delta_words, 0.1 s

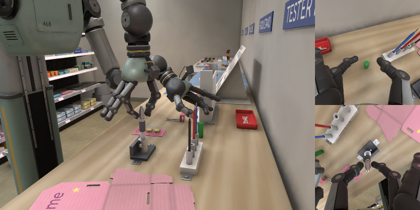R -48 187 595, 0 100 -1, -84 0 -54, 17, tips 0 -19 145, 23 103 129, 0 16 146, -23 99 132. L 128 230 702, 57 59 -56, -70 0 -71, 45, tips 0 32 145, 23 -103 129, 0 -31 147, -23 -100 132. Camera 1134, -1 27 96, 100 3 0

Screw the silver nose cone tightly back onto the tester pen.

R right 0 ccw 26t500500500i500500500m500500500r500504496 L right 0 open 1t500499500i500500501m500499500r500497497
